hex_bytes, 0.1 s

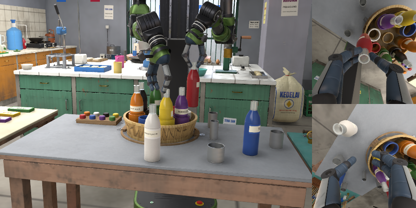R 14 207 1157, 0 100 1, -59 -1 81, 36, tips 0 -27 145, 12 26 146, -12 26 146. L 171 151 1441, 1 100 0, -94 1 -35, 15, tips 0 19 145, 12 -12 146, -12 -14 146. Base. Camera 1210, 0 23 97, 100 -1 0

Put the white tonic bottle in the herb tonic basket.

8C374482E801801896B558008008008008008008008008007718EA80380380788DFFB800800800800800800800800800800800800
